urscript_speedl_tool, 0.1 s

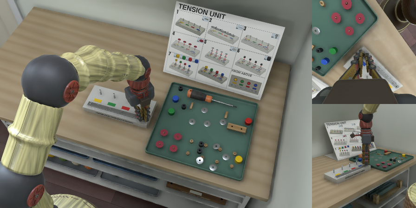R -80 1097 696, 0 100 0, -88 0 -48, 8. Camera 1153, -2 83 56, 100 3 0

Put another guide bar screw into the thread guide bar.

speedl(in_tool([-0.001, 0.010, 0.000, 0.01, 0.00, 2.02]), a=5)
rq_move(243)
